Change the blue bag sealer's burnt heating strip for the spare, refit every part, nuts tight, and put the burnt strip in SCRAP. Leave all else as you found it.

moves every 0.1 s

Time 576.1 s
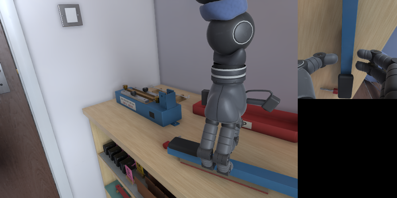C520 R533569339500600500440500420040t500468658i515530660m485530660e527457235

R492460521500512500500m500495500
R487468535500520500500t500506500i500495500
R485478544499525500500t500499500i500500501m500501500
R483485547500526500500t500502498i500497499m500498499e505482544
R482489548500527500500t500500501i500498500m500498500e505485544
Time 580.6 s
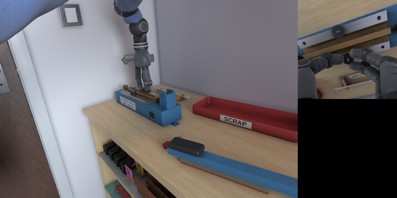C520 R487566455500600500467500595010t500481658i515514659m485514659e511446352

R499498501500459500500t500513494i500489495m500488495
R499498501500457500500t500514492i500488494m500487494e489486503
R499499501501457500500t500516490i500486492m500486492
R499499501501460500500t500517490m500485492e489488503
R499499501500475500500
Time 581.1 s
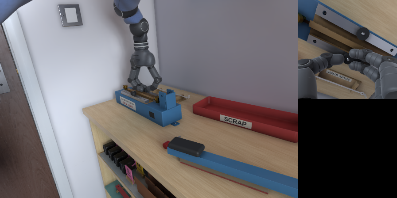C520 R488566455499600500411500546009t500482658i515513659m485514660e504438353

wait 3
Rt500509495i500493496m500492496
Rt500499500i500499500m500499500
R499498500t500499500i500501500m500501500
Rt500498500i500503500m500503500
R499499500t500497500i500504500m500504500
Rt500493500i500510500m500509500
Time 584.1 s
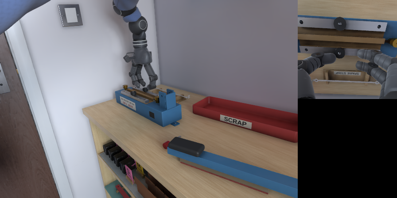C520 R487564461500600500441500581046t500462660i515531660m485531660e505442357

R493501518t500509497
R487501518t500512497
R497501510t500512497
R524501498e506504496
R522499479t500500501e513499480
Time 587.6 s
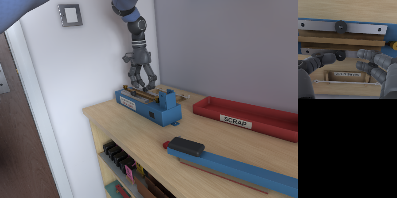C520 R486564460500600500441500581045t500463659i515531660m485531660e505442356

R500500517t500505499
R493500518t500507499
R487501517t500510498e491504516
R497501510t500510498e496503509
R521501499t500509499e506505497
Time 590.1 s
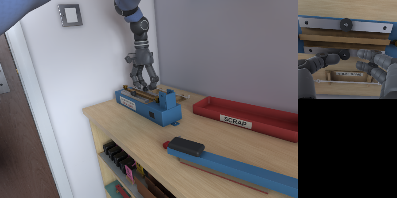C520 R486564455500600500441500581037t500471658i515531660m485531660e506441354

R482497496t500496501e499500502
R499500519
R508501520
R506499516
R500500516t500505499
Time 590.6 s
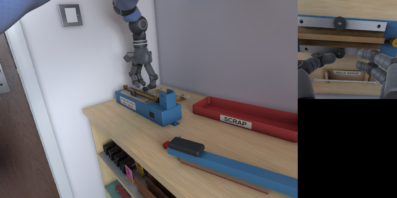C520 R487564462500600500441500581045t500463660i515531660m485531660e504442357

R493500517t500507499
R487500517t500508498
R498500510t500508498
R524501498t500505499e505504497
R522500480t500501500e513499481
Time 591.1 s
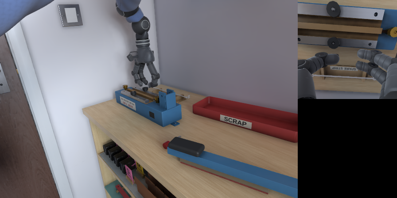C520 R491564465500600499441500581037t500471658i515531660m485531660e502443361

R484499458t500498501e518493468
R466498464t500497501e512494476
R482497495e499500501
R499499519
R507500521
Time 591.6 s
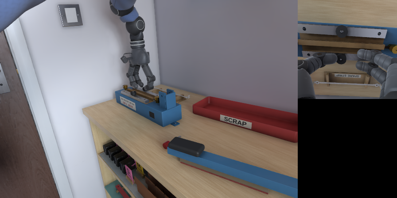C520 R485564459500600500441500581044t500464659i515531660m485531660e505441355

R506499516
R500500516t500505499
R493500517t500506499
R487499517t500508498
R498500509t500508498
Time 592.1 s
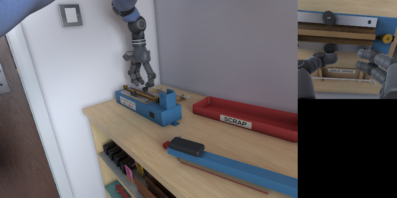C520 R484563467500600499440500580040t500468658i515531660m485531660e501443362

R524501498t500505499e506504497
R522500480t500501500e514499481
R485499458t500498501e517493468
R466498464t500497501
R481497496
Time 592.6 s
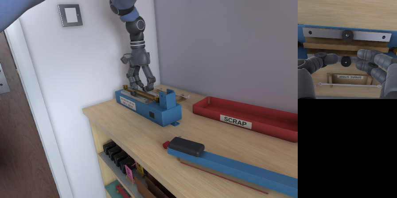C520 R484563454500600501441499581039t500469659i515531660m485531660e507440352

R497499516
R501501512
hold
hold
Rt500504499
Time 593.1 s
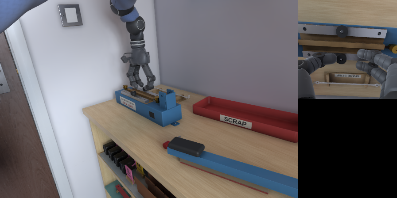C520 R484564458500600500441500581043t500466659i515531660m485531660e505441355

R501499505
R505499510t500505499
R505500515
R499501517t500506499
R492500518t500508498
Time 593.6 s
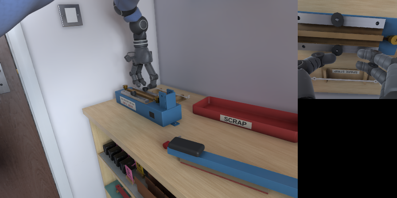C520 R487564464500600500441500581044t500464660i515531660m485531660e504442358

R486499516t500509498
R498499508t500508499e496503509
R525500498t500504500e505503497
R522500480t500499500e514500481
R485500458t500496501e518494468
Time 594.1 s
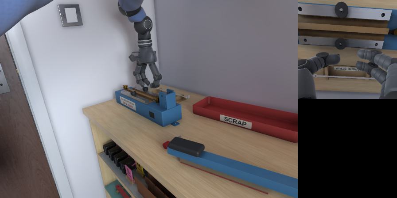C520 R491564461500600500441500581036t500472658i515531660m485531660e504442358

R466498465t500495501
R481496496
R499499518
R508501520
R507500516
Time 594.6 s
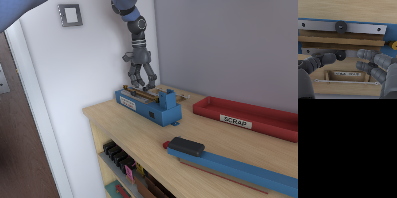C520 R486563460500600500441500581044t500464659i515531660m485531660e505441356

R500501516t500505499
R492500517t500506499
R487499516t500508498e490503516
R498499509t500508498
R524500499t500505499
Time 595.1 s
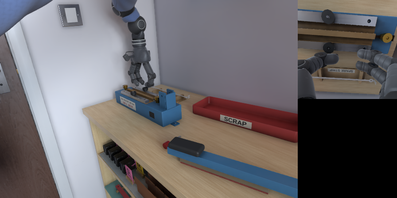C520 R487564467500600499440501580038t500470658i515531660m485531660e500442362

R522500480t500501500
R485500458t500498501e518493468
R466498464t500497501
R481497496
R497499516
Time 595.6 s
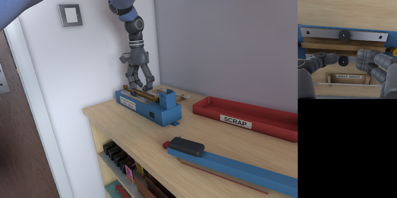C520 R484564457500600501441500581040t500468659i515531660m485531660e506440353

R501501512
hold
hold
Rt500504500
R501500498
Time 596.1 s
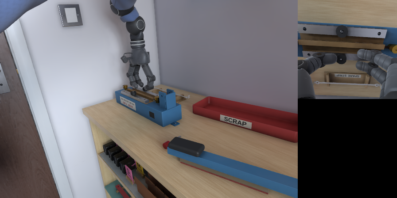C520 R484564458500600500441500581042t500466659i515531660m485531660e505441355

R507500490t500504499
R508500489500501500500t500504499
R504500494500504500500t500501500
R500501500500505500500t500504500i500495500m500495500
R499502502500505500500
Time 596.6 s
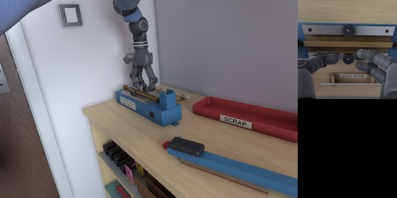C520 R487565455500600500445500584035t500471658i515529660m485529660e508442352

R499502501500504500500i500495500m500495500
Rt500502500i500496500m500496500
Rt500498500i500499500m500499500
Rt500500499i500498499m500498499
Rt500503500i500495500m500495500
Rt500505500
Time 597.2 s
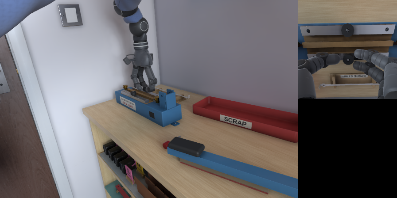C520 R487565455499600500448500585029t500473658i515524659m485524660e509443352

Rm500495501
Rt500504500i500495500m500495500
Ri500495500m500495500
Rt500503500i500495500m500495499
Rt500504500i500495500m500498500
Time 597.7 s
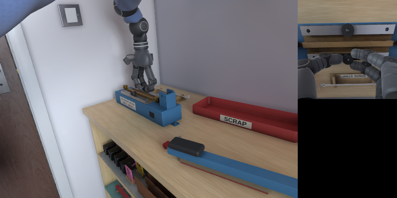C520 R487565455499600500448500585015t500479658i515516660m485516660e509443352

Rt500499500i500495500m500500499
Rt500500499i500500499m500498499
Rt500502498i500499498m500496498
hold
Rt500504499i500498499
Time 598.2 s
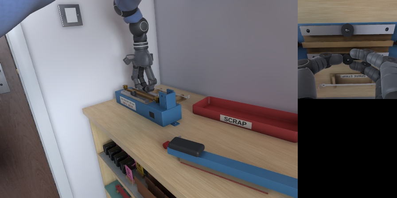C520 R487565455499600500448500585013t500479658i515515659m485515660e509443352

Rm500497499
hold
Ri500497499
Rm500496499
R499499500500499500500t500504498
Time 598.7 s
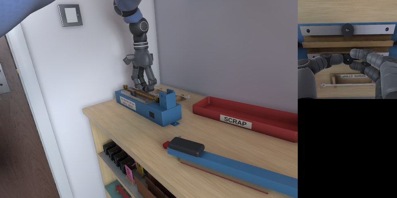C520 R487565455499600500447500585012t500480658i515515659m485515660e509443352

R499499500500491500500e495496503
R499499500500485500500i500497499m500496498
R498497500500489500500
R499494500i500496499m500495498
R499491500500499499500
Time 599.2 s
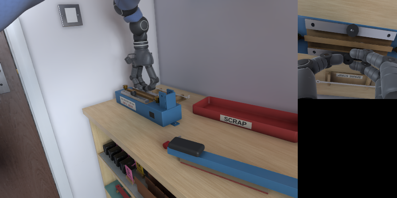C520 R488564455499600500435500576012t500480658i515514660m485515660e507440352

R499490500
R498493500
hold
hold
R499497501
R501494502
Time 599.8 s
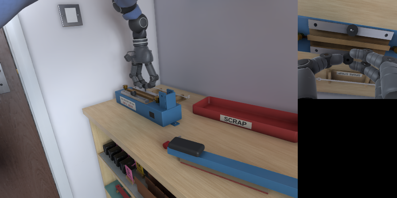C520 R488562455500600500435500576012t500480658i515514660m485515660e506439351

R513489511500502500500
R525489521500505500500
R528506523500505500500e497513520
R524525520500504500500e501522522
R514538512500503500500e507528518
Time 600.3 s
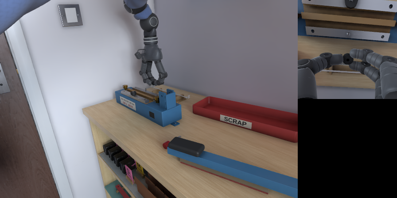C520 R498562463499600500439500580012t500480658i515514660m485515660e504443358

R505544505e510529513
R501539501
R499530500
R498519500
R498510500t500503499i500497498m500496498
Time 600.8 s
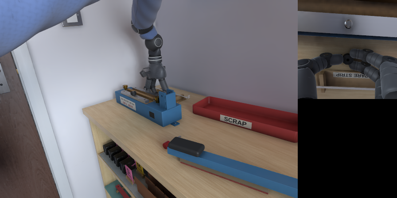C520 R501583466499600500441500581012t500480658i515514660m485515660e508455363

Rt500501500i500499500m500499500
R499500500t500499500i500501500m500501500
Rt500498500i500502500m500502500
Rt500497500i500504500m500504500
Rt500496500i500505500m500505500
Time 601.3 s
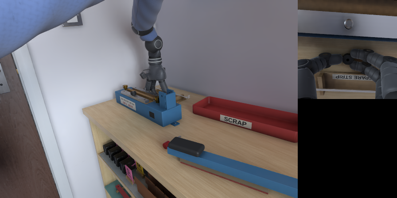C520 R501584466499600500441500581016t500478658i515516660m485517660e509456363

Rt500495500i500508500m500509500
Rm500508500
Rt500498500i500504500m500507500
Rt500501500
hold
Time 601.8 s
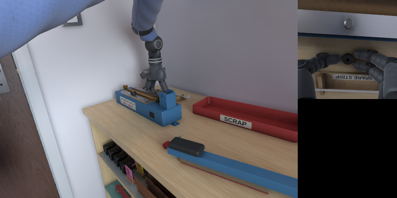C520 R501584466499600500441500581029t500474658i515523660m485526660e509456363

hold
hold
R499491500m500499500
R499482500
R498468499m500498500
R496457498500501499500m500498500e490477494
